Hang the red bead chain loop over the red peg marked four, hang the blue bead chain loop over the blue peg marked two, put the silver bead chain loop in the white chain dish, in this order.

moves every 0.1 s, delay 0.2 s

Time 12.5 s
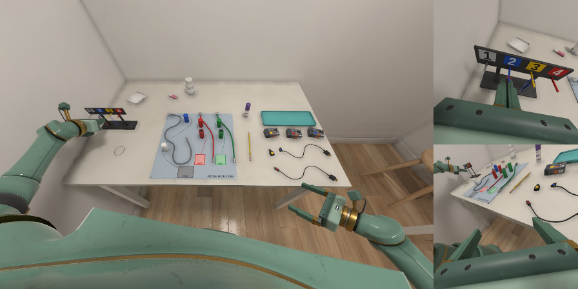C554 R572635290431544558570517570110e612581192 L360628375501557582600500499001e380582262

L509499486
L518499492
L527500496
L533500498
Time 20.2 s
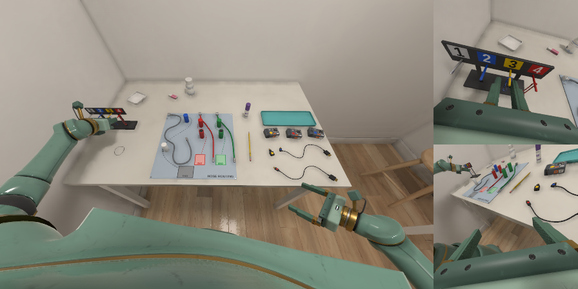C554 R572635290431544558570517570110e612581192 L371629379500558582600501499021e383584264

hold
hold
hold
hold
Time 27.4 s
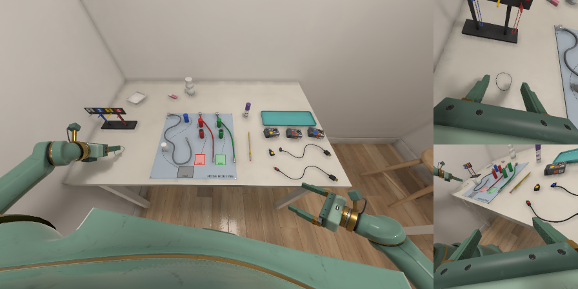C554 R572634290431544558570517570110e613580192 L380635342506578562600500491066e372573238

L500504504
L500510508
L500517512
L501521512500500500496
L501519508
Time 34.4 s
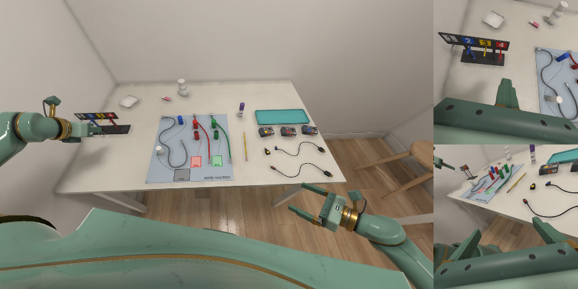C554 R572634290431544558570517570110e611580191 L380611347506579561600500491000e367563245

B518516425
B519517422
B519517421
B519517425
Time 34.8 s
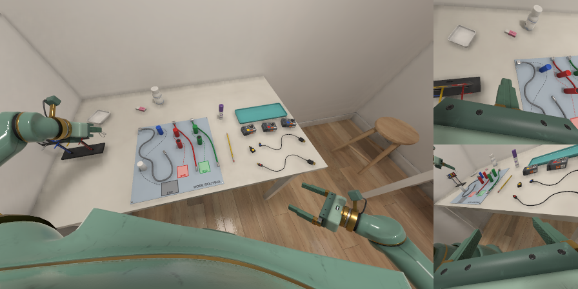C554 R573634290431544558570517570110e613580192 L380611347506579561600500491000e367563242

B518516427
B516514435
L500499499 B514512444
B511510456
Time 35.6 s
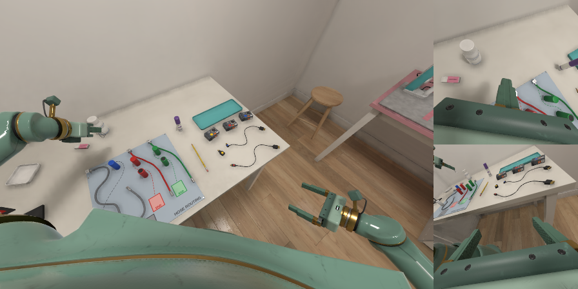C554 R573634290431544558570517570110e613580192 L380611347506579561600500491000e367563241

hold
hold
hold
hold
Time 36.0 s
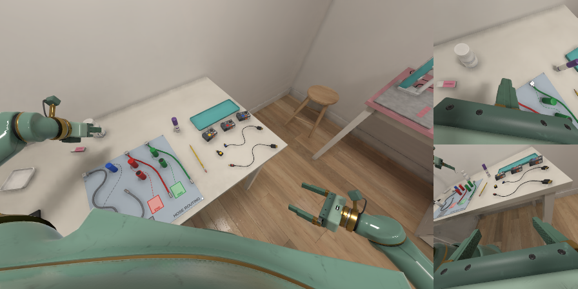C554 R572634290431544558570517570110e613580192 L380611347506579561600500491000e367563242

L495500497500498500500
L488501493500496500500
L476503487501492500500
L465505481501488501500
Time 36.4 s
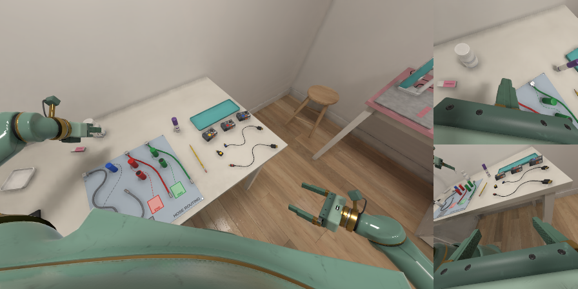C554 R572634290431544558570517570110e613580192 L380611346505579561600500492000e367563241

L458506477501486501500
L454507475501484501500
L452507474501483500500
L451507473501483501500
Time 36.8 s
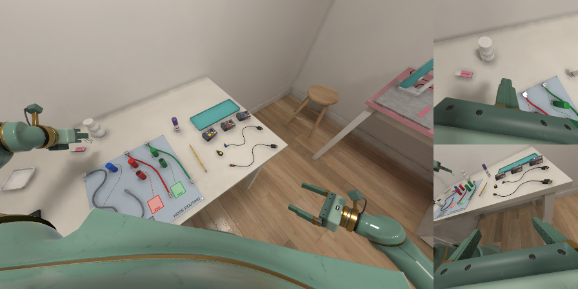C554 R572634290431544558570517570110e613580192 L366613339495578562600500507000e370566233

L451507473501484501500
L452506474501484501500
L452506474501483501500
L452506473501483501500
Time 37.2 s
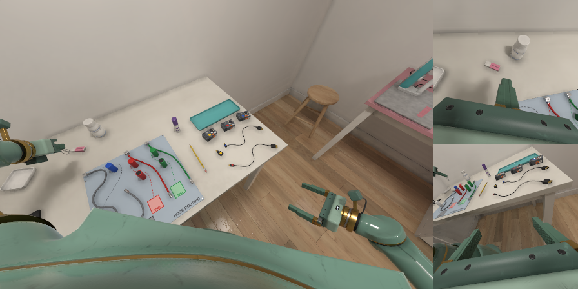C554 R572634290431544558570517570110e613580192 L346616328480577561595500530000e373570225

L452507473501483501500
L452507473501483501500
L453506473501483501500
L454506473501484501500
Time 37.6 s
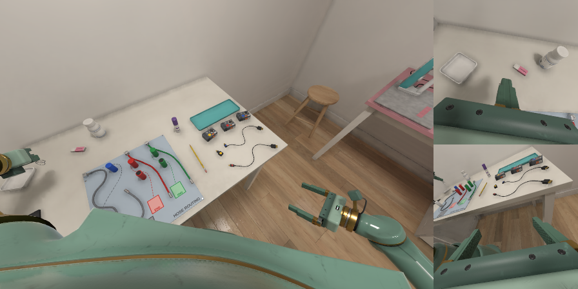C554 R572634290431544558570517570110e613580192 L324620315464576554584500555000e376573221

L456506474501485501500
L461505478501486501500
L471503484500489501500
L483501491500493501500
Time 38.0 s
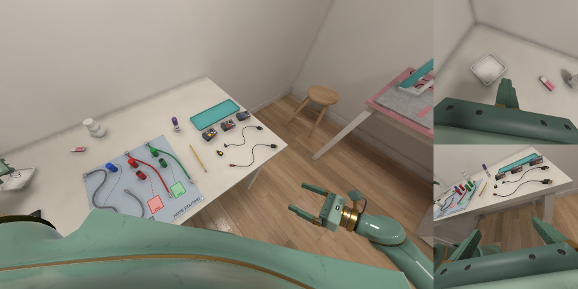C554 R572634290431544558570517570110e613580192 L307622306454575547571500570000e376574223

L492499496
hold
hold
hold
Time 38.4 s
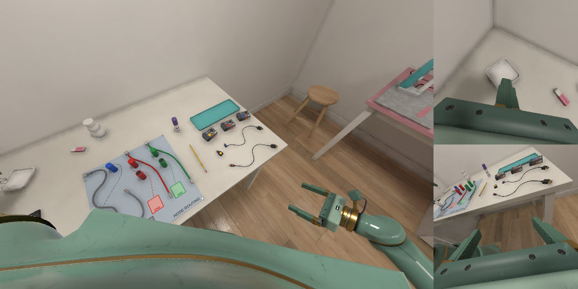C554 R572634290431544558570517570110e613580192 L298623301448575542563500578000e376574225

hold
hold
L500500501
hold
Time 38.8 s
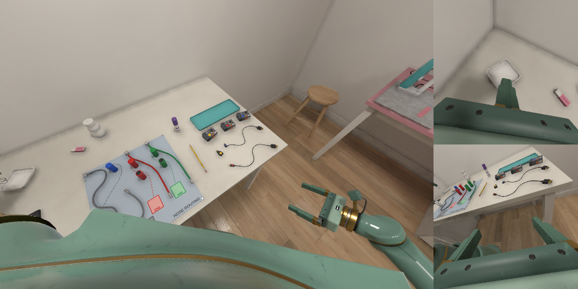C554 R572634290431544558570517570110e613580192 L298623301448574542563500578000e376574225

hold
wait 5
L496501503
L491503506
L485505511
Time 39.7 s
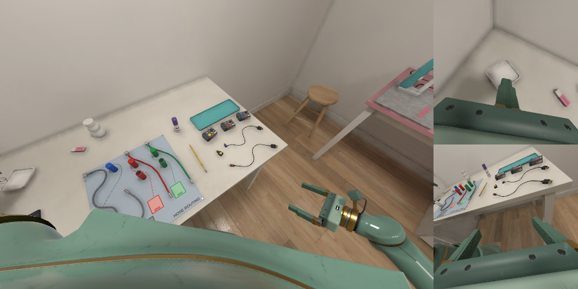C554 R572634290431544558570517570110e613580192 L298623301448574542563500578000e376574225

L481507513
L480509514
L481511512
L486516508
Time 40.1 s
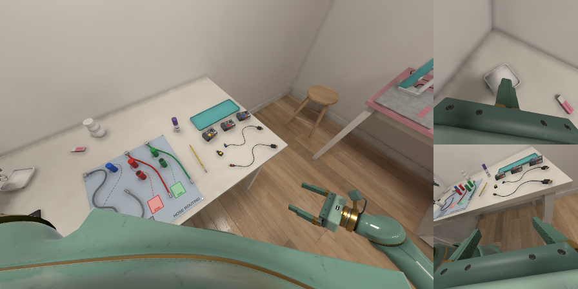C554 R572634290431544558570517570110e613580192 L293625305448574542563500577000e373573233

L492521504
L497524501
L499524500
L500522500
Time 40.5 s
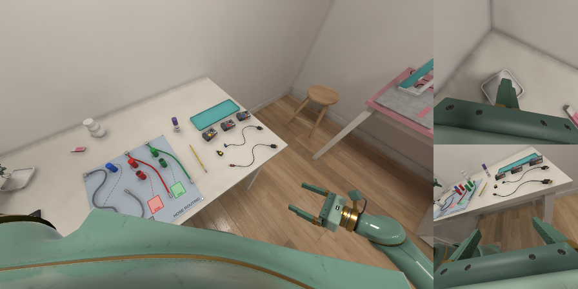C554 R572634290431544558570517570110e613580192 L286634309448575542563500577000e373574247

L500518500
L500513499
L500510499500500500532
hold
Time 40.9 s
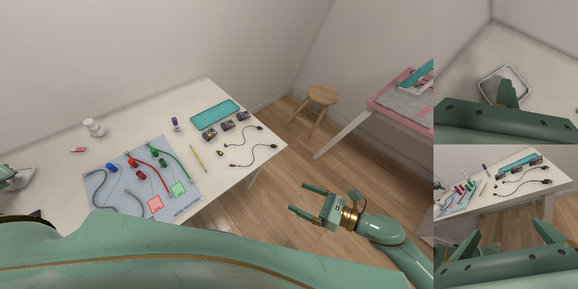C554 R572634290431544558570517570110e613580192 L286641309448574542563500577000e374575252

L500502500
hold
hold
hold
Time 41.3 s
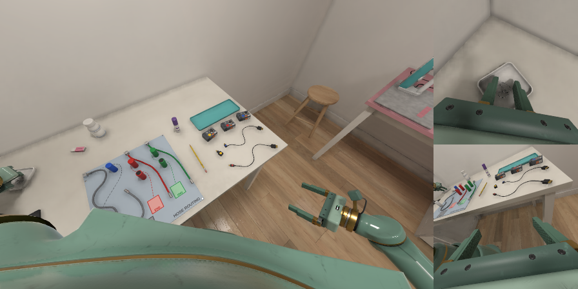C554 R572634290431544558570517570110e613580192 L286644309448574542564500577032e374576255

L500493500
L500485500
L501475499
L504468497
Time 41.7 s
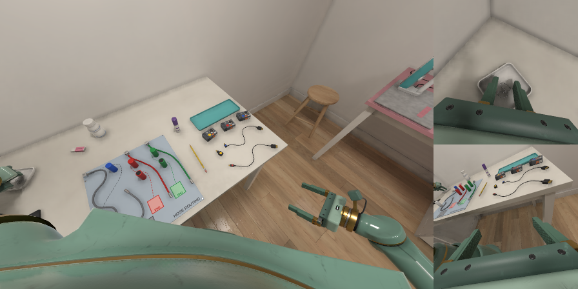C554 R572634290431544558570517570110e613580192 L286642309448574542563500577032e374576254

L512464493e497493459
L519462489e500494454
L522463485
L523466485
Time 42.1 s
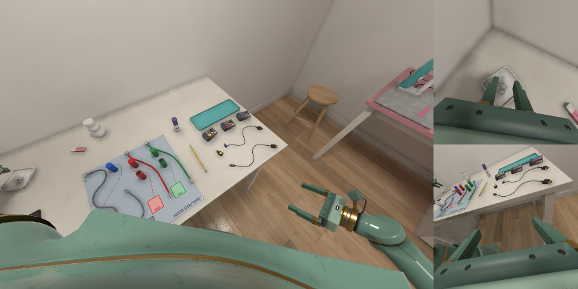C554 R572634290431544558570517570110e613580192 L290630307448574542563500577032e372573241

L517475489
L510484493
L504493497
L502498499
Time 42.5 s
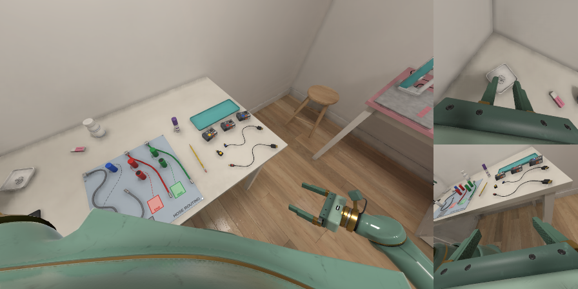C554 R572634290431544558570517570110e613580192 L298616301448574542563500578032e373569223

hold
hold
hold
hold
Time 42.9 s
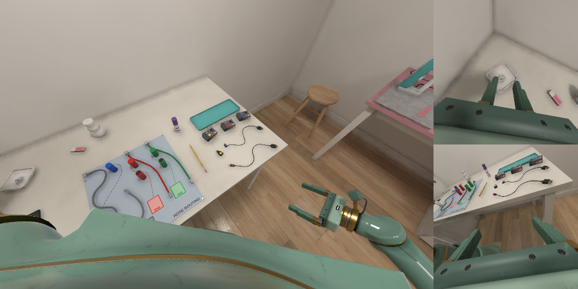C554 R572634290431544558570517570110e613580192 L298615301448574542563500578032e373569223

hold
hold
hold
hold
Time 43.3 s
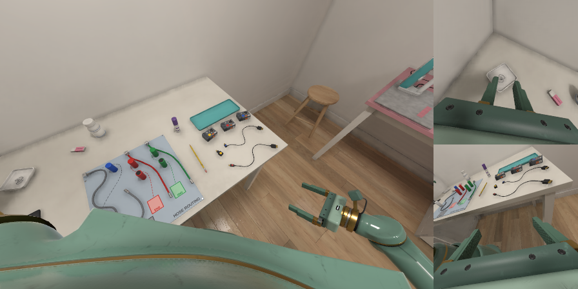C554 R572634290431544558570517570110e613580192 L298615301448574542563500578032e373569223

done
